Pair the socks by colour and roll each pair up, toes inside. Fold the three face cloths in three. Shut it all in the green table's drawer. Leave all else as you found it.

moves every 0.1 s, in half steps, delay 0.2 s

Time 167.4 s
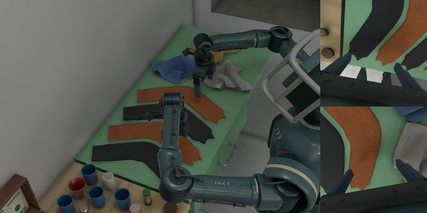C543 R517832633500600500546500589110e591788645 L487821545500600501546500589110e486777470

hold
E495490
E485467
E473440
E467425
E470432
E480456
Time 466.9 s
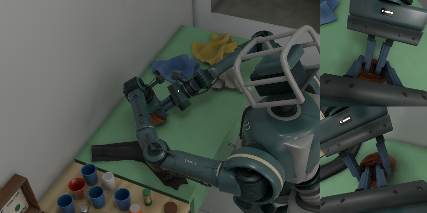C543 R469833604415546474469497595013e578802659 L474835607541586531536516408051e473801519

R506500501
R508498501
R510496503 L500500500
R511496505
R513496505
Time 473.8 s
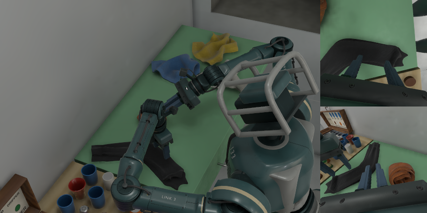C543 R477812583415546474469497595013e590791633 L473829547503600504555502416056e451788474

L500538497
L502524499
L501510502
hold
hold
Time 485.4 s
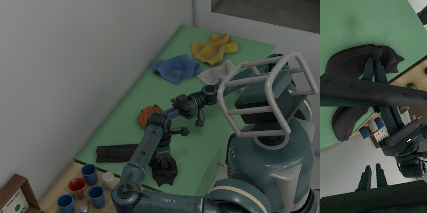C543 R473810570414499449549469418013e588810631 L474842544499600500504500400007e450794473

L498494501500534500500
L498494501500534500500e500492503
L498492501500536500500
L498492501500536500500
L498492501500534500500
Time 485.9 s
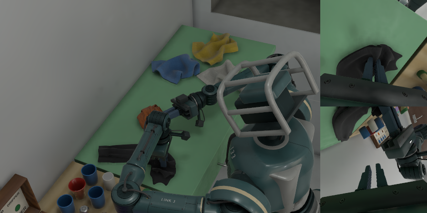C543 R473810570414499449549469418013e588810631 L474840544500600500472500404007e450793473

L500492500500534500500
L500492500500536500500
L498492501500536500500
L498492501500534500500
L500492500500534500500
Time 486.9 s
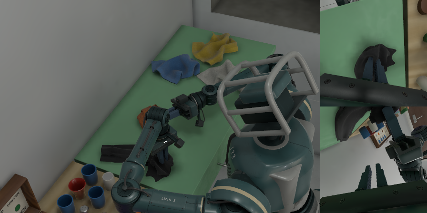C543 R473810570414499449549470418013e588810631 L474836544500600500418500443007e451791474

L498492501500534500500
L498492501500536500500
L498490501500536500500
L498490501500532500500
L498492501500524500500
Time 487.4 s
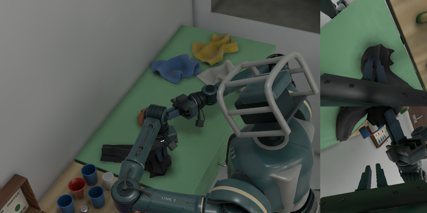C543 R473810570414499449549469418013e588810631 L473834544500600500404500473007e451791474

L500492500
L500492500500490500500
L498492501500476500500
L498496501500482500500
hold
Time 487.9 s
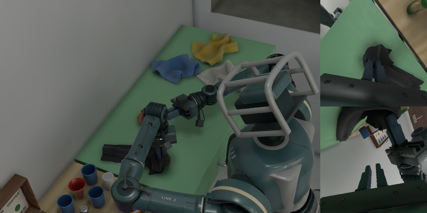C543 R473810570414499449549469418013e588810631 L473831545500600500401500487007e451790474

L500500500500498500500
hold
hold
L500496500500486500500
L498494501500470500500e501486502
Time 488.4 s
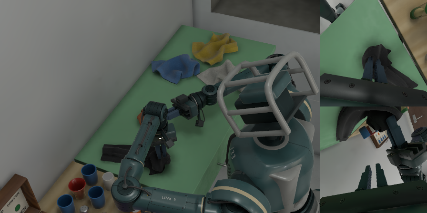C543 R473810570414499449549469418013e588810631 L473831545500600500402500478007e451789474

L498492501500466500500
L497492500500466500500
L497492500500464500500
L498492501500464500500
L498492501498464501500
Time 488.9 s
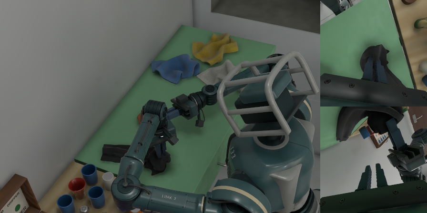C543 R473810570414499449549470418013e588810631 L472829545500600500410500456007e451787474

L498492501498464501500
L498494501500466500500
L497492502500466500500
L496492501500464500500
L498492501500464500500
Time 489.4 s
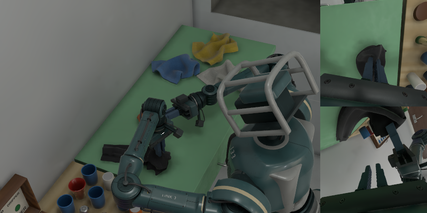C543 R473810570414499449549469418013e588810631 L472827545500600500430500428007e451786475

L497490502500466500500
L497490502500466500500
L497490502500466500500e502486499
L497490502500466500500
L494490502498464501500
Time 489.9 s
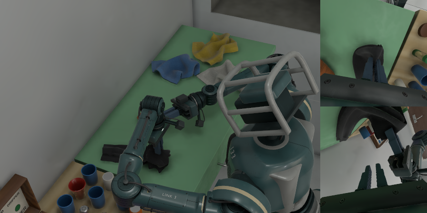C543 R473810570414499449549469418013e588810631 L471825546500600500458500409007e451785475

L494490502498464501500
L495488503500466500500
L495486503500466500500
L495486503500466500500
L494486502500466500500
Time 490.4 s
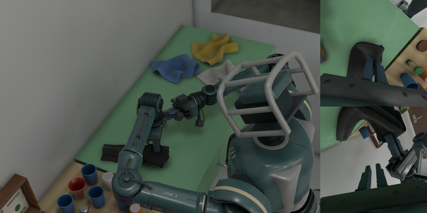C543 R473810570414499449549469418013e588810631 L470822546500600500491500400007e452782475

L492484503501464502500
L491484504501466502500
L493484505500468500500e504482502
L493484505500468500500
L492482503500470500500
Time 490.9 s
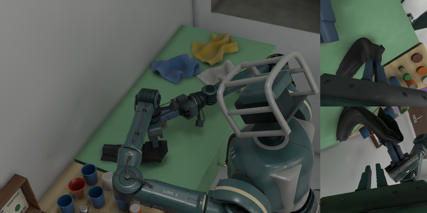C543 R473810570414499449549470418013e588810631 L468817547500600500524500403007e452779476

L492484503500472500500
L492484506500480500500
L490482510498486501500
L484478516
L480474524500498500500e514472520
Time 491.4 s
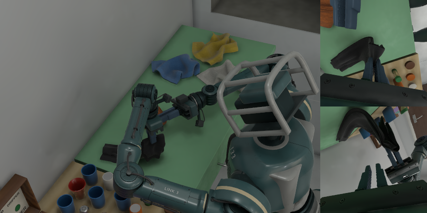C543 R473810570414499449549469418013e588810631 L466813548500600500548500412007e453775477

L476472529e518464522
L478472531e519472526
L479474530
L480476527
L482480523
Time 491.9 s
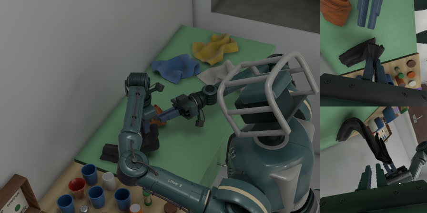C543 R473810570414499449549470418013e588810631 L460806555500600500551500414006e457769483

L485484520
L489486515
L491490511
L495492506
L498496504
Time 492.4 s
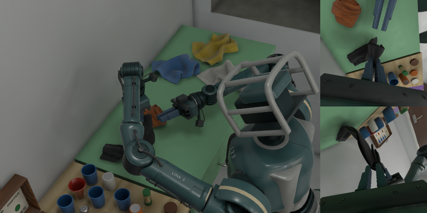C543 R473810570414499449549469418013e588810631 L456800561500600500551500414006e461767489

hold
L498500501
hold
L500500500
hold
